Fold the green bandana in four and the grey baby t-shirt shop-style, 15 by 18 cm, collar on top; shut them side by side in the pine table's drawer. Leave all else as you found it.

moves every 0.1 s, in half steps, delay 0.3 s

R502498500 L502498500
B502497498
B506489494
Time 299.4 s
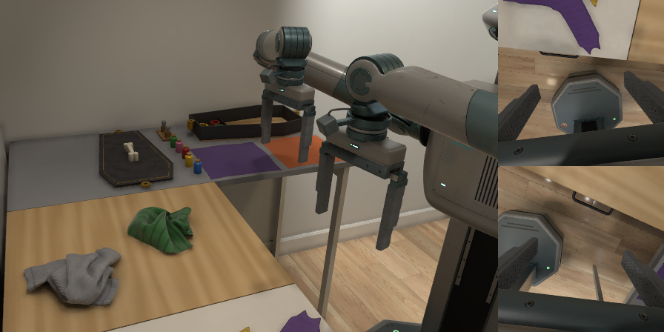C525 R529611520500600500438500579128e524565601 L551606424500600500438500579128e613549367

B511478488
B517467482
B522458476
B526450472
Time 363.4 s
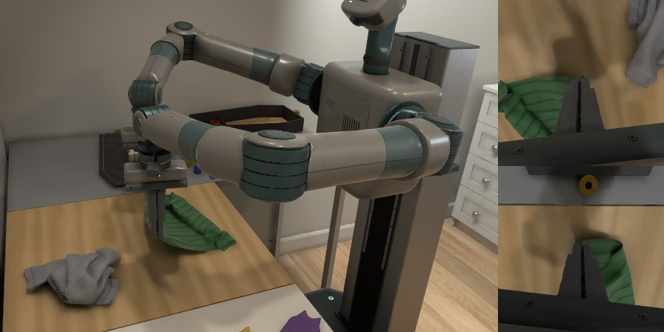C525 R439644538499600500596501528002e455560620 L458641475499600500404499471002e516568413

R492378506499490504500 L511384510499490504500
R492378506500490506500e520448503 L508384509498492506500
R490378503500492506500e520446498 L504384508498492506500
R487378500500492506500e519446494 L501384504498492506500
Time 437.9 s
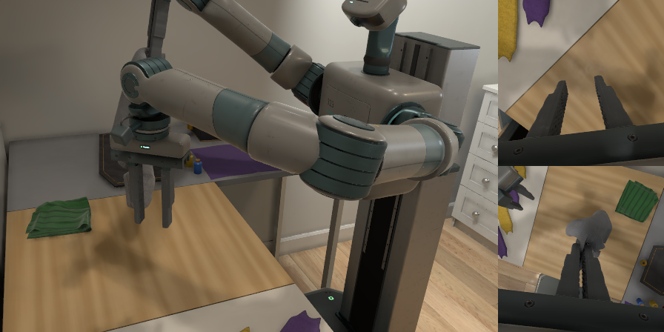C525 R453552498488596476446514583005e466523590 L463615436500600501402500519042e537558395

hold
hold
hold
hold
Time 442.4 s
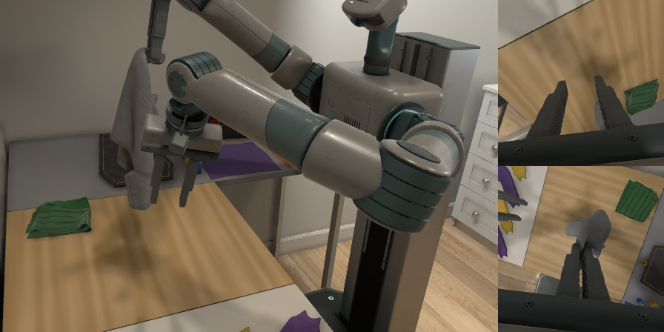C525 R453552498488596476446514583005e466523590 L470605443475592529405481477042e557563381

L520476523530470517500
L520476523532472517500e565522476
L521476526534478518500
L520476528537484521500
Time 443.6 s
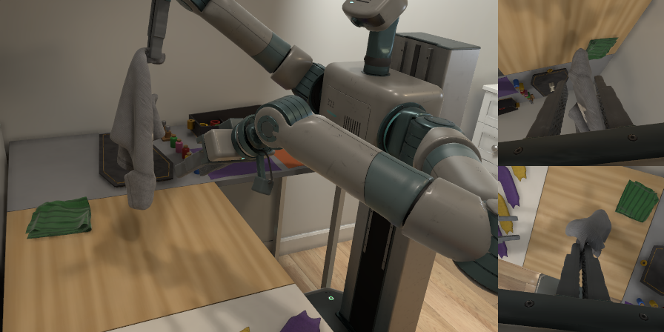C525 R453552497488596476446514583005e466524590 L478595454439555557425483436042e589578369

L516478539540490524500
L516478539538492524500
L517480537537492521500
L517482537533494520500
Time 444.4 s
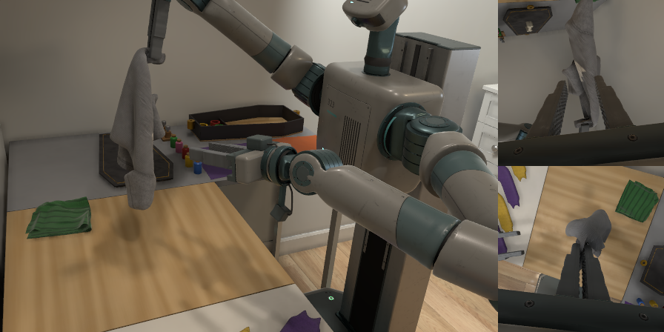C525 R453552498488596476446514583005e466524590 L483588465424511564435496424042e599592369

L503494505507498504500
hold
hold
hold
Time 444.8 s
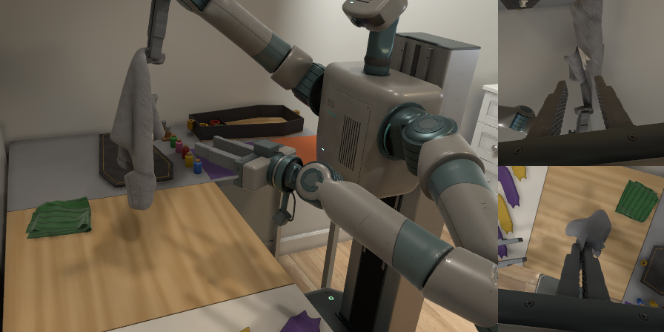C525 R453552497488596476446514583005e466524590 L484587468423501563437500423042e598602370

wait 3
L501500504
hold
hold
L503498505
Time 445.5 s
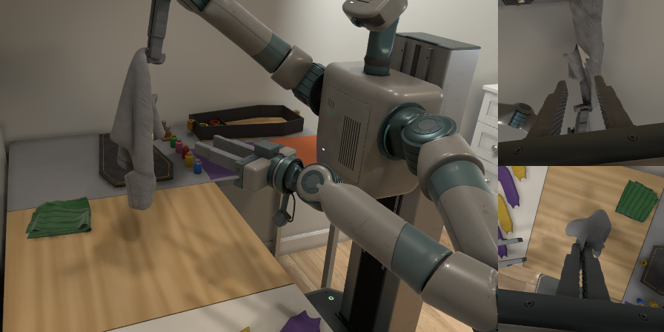C525 R453552497488596476446514583005e466524590 L484587468423500563437500423042e598603370

hold
hold
L491500514500502500490
L479502525500504500500
L462504542500508500500
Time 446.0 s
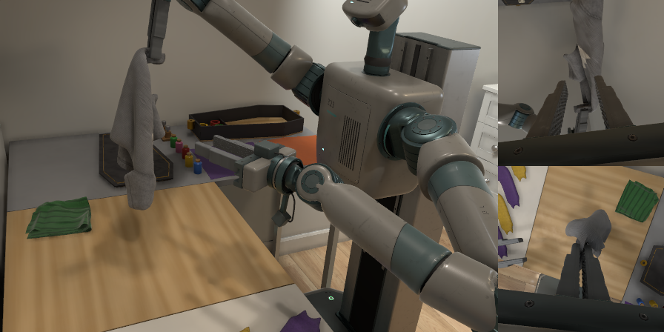C525 R453552497488596476446514583005e466524590 L484587468423500563437500423042e598603370

L450506555500510500500
L440508564500510500500e394520521
L438508570500510500500
L436510569500510500500
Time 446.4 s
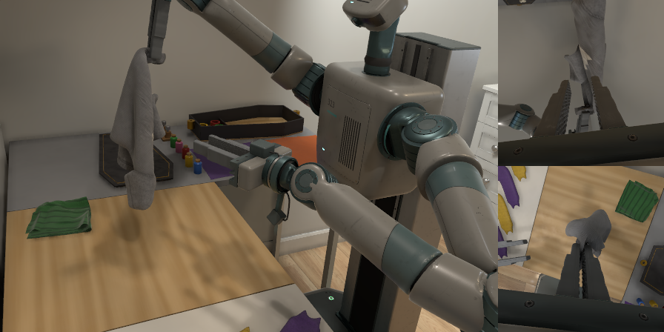C525 R453552497488596476446514583005e466524590 L479588473425500566434500425032e589605371

L439508568500512500500
L447506558500510500500
L459506547500508500500
L475502530
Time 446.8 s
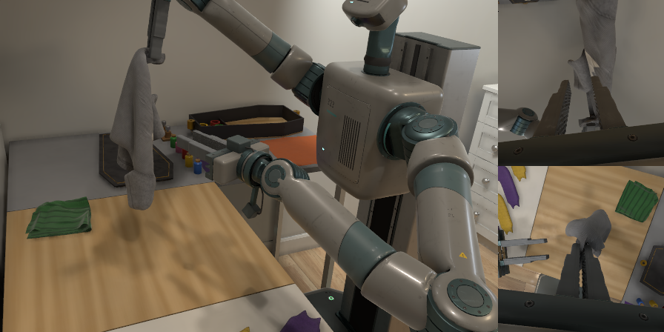C525 R453552498488596476446514583005e466523590 L470589482428500570430500428032e573608375

hold
L497498508
hold
hold
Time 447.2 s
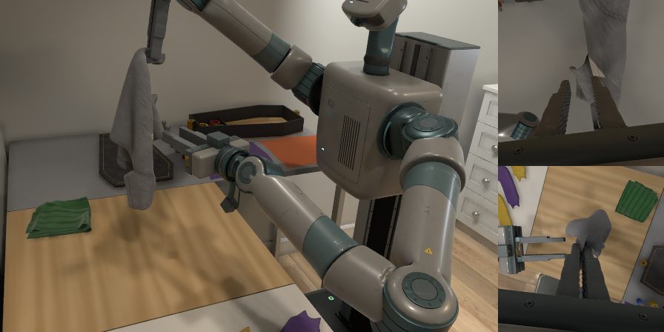C525 R453552498488596476446514583005e466523590 L463590489431500573427500431032e564609378

hold
L506500506497496501508
L509498510497492501500
L511498512500484500500
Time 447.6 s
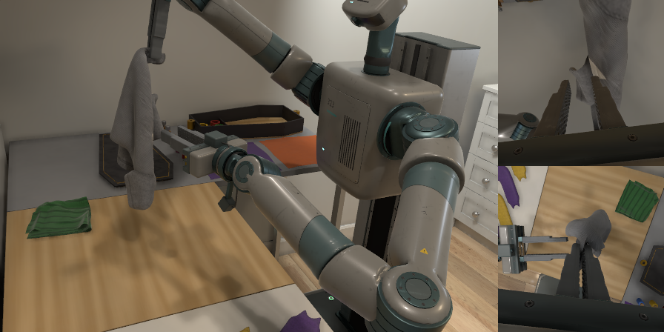C525 R453552498488596476446514583005e466523590 L463590490431500573427500431032e564609378

L506496515500476500500
L501498515500472500500
L494496517499470502500e454584556
L487496519501470503500e446572560
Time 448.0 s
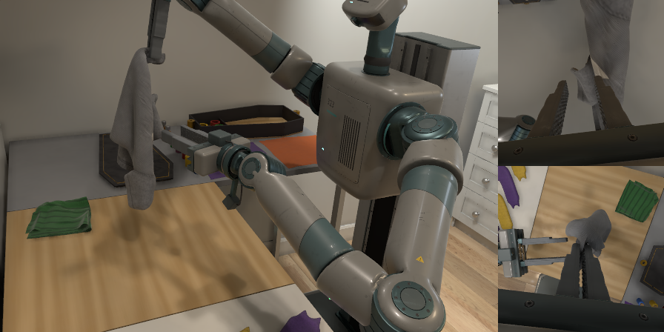C525 R453552498488596476446514583005e466524590 L464591491427501568432500427040e562618382

L480496523502474501500e438570570
L469496523502480501500e439566574
L463496523500484500500e443554569
L464498519
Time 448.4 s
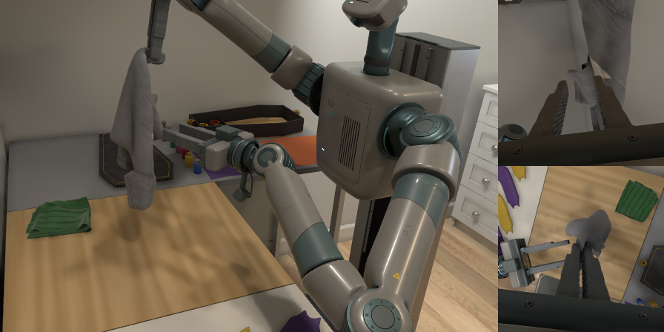C525 R453552498488596476446514583005e466524590 L462590494416500555445500416040e554630391

L471498518500492500500
hold
hold
hold
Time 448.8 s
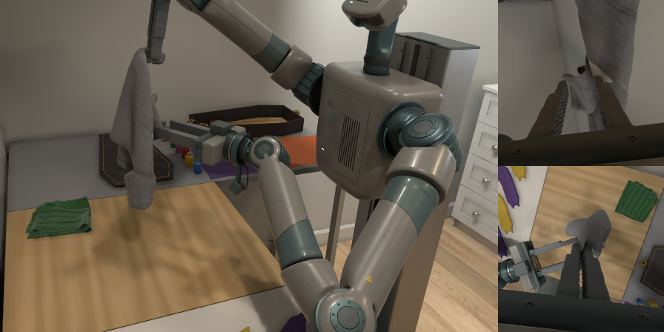C525 R453552498488596476446514583005e466523590 L457590497413500550450499413040e546637400

hold
L502498501
hold
hold
L503498499
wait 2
L502498501
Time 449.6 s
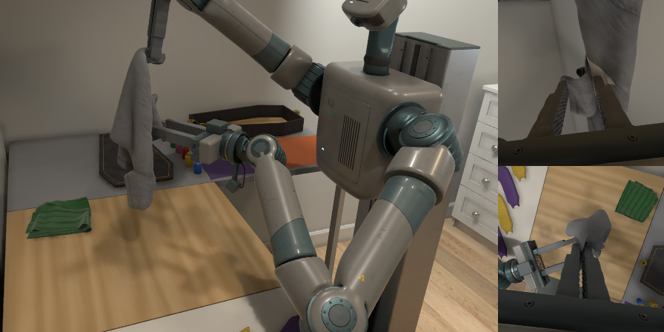C525 R453552498488596476446514583005e466524590 L456590498413500549451500413040e545638402

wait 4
L499498504500500500460
L496498505
L494498506
L492498506
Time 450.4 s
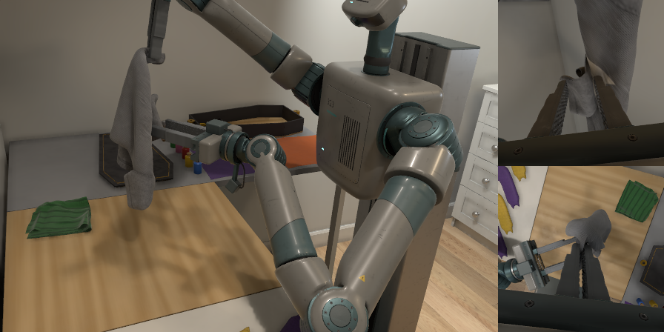C525 R453552498488596476446514583005e466524590 L455590497413500549451500413036e545638402

L494498504
hold
hold
hold
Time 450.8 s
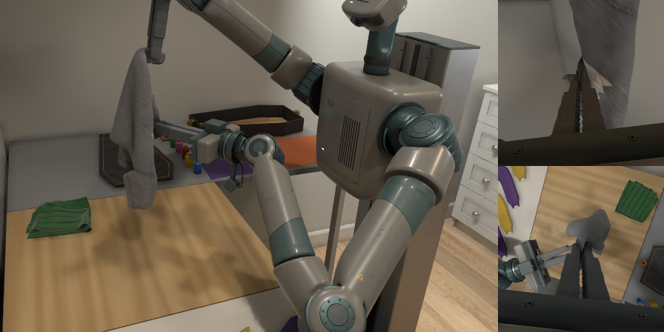C525 R453552498488596476446514583005e466524590 L454590498413500549451500413004e544638403

hold
hold
hold
hold
